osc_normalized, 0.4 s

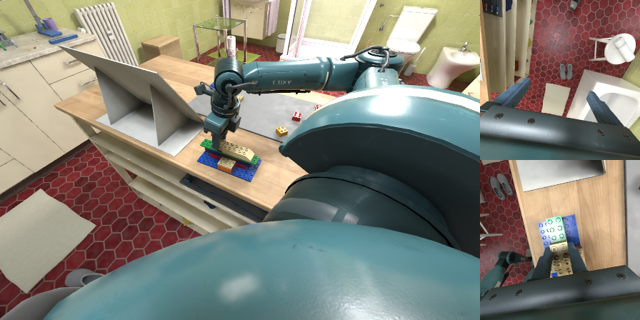R 399 -316 77, 20 6 -98, 29 -96 0, 31. L 611 239 317, 0 0 -100, -25 97 0, 110. Base. Head -48 49. Camera 81 -58 461, 44 -48 -76, -74 -67 0

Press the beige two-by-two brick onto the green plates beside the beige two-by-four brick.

[-0.009, -0.007, -0.021, 0.000, 0.000, 0.000, 1.00, 0.000, 0.000, 0.000, 0.000, 0.000, 0.000, -1.00, 0.000, 0.000, 0.000, 0.000, 0.000]
